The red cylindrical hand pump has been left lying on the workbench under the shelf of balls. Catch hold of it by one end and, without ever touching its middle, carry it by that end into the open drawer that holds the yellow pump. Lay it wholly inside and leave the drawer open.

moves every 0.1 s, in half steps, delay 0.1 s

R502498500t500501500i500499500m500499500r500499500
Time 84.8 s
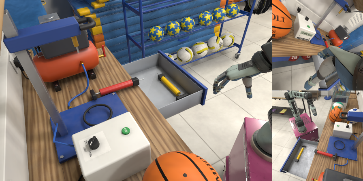C542 R570611367500600499406500533080t513490603i518589604m503590605r489590602l476588586e699580375

R494500506t500509501i500491501m500491500r500491500l500493504
R479504513t500511501i500487501m500488500r500488500l500491504
R461508526498502500500t500514501i500486501m500488500r500488500l501491504
R444512541498504502500t500506500i500495500m500494500r500495500l501492503
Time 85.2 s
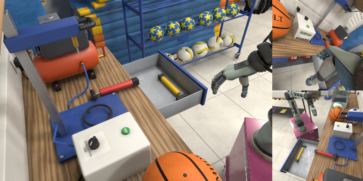C542 R565612370500600499406501533065t513500605i518577605m503579605r490579602l477579590e695578376

R427516553494508504500t500505500i500496500m500495500r500495500
R419520558492512504500t500504500i500499500m500499500r500496500
R415520560488518503500t500515500i500493500m500496500
R415520562486522505500t500505500i500498500m500499500
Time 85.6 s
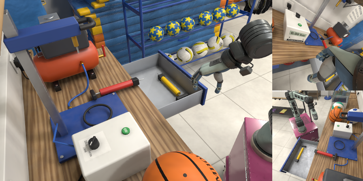C542 R548617382498600493409501542053t513508605i518572606m503575605r490574602l477575592e680574379

R417520562486522507500t501512499i500494500m500495500
R415520562484522507500t500493500i500503500m500499500
R417518560484524507500
R417520560486524507500
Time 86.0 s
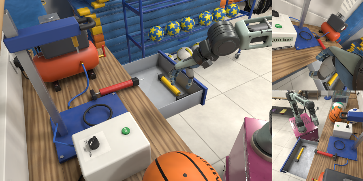C542 R529621395491598482417503556049t513510605i518571606m503572605r490573602l477575592e662571386

R417520560486522507500
R415520562484524507500
R417518560484524507500
R417520560484522507500
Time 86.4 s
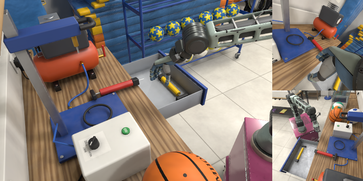C542 R510626409483595472428507569054t513506605i518573606m503572605r490573602l477575592e644572396

R419518560486522507500
R419518560486524507500
R415520560484524507500
R415520560484524507500
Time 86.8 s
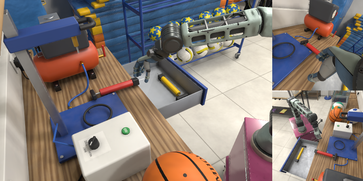C542 R491631422473590465441513580054t513506605i518573606m503572605r490573602l477575592e626577405

R417520558484522507500
R417522556484522507500
R415526554486522505500
R415530550488518505500
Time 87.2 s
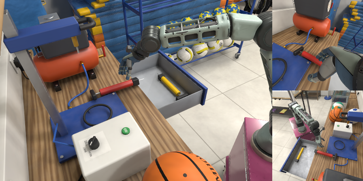C542 R473636434463584460454521586054t513506605i518573606m503572605r490573602l477575592e608585413

R420536542492514506500
R426540530494510504500
R441536513
R464532500
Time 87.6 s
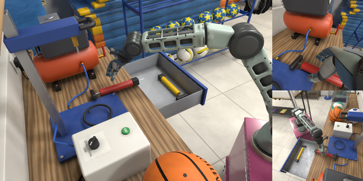C542 R456645441459581459460525588054t513506605i518573606m503572605r490573602l477575592e592596418

R482518493
R492508496
R500498498500502502500
hold
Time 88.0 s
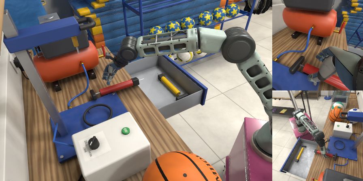C542 R454648441458581459461524589054t513506605i518573606m503572605r490573602l477575592e590597418

hold
R502498500
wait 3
R504494498
hold
hold
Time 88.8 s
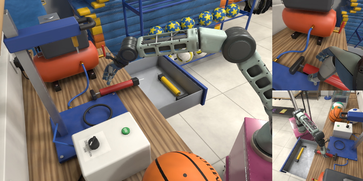C542 R454648440458581459461524589054t513506605i518573606m503572605r490573602l477575592e590597417

hold
R494508498t500503500i500497500m500497500r500497500l500497500
R488518495t500507500m500498500
R480532491t500502500i500498500m500498500
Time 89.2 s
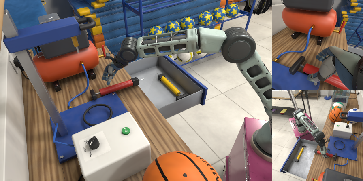C542 R453650440458581459461524589050t513508605i518571606m503571605r490571602l477572592e589598417

R475540487500502500500t500507500i500497500m500498500
R475542485t500499500i500499500m500499500
R481534485500500500500e478520503
R487526487
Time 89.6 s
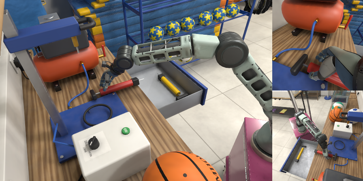C542 R447659437458581459462525589046t513511605i518569606m503569605r490570602l477572592e583602417

R490518490
R496508492
R500502496
hold
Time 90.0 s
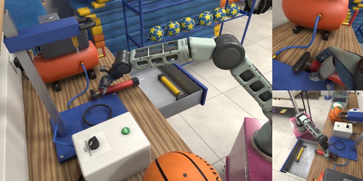C542 R446662436458581459461525589047t513510605i518569606m503569605r490570602l477572592e582604417

Rt500503500i500496500m500496500r500496500l500496500
Rt500504500i500495500m500495500r500495500l500495500
Rt500504500m500495500r500495500l500495500
Rt500504500i500495500m500495500r500495500l500495500
Rt500504500i500494500m500495500r500495500l500495500
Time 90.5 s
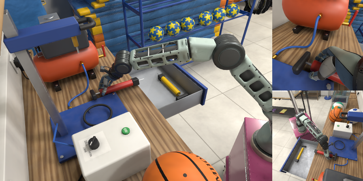C542 R446662436458581459461525589039t513513605i518565606m504565605r490566602l477566592e582604417

Rt500504500i500494500m500495500r500495500l500495500
Rt500505500i500494500m500495500r500495500l500495500
Rt500505500i500499500m500495500r500495500l500495500
Rt500505499i500496499m500499499r500493500l500494500
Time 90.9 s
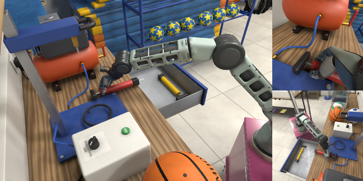C542 R446662436458581459461525589031t513516605i518559606m504560606r490560602l477560592e582604417

Rt501517496i500490497m500496498
Rt502527491i499485495m500494497r500496499
Rt503531489i499484495m500493498r500495498
Rt502531489i499483495m500492498
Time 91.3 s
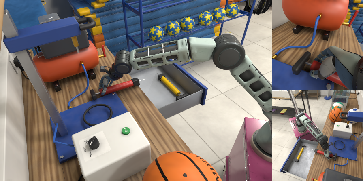C542 R446662436458581459461525589028t513518605i517558605m503559605r489557603l477557592e582604417

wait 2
Rm501491497
hold
R502494498
R502484498
R504468500
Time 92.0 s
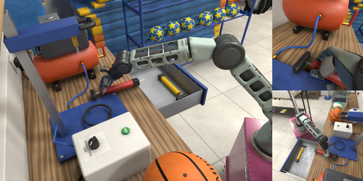C542 R446661436458581459461525589027t513518605i517558605m504559605r489556602l477557592e582603417

R508450502
R510438504
R512444503
R510458502t500530489m500492497
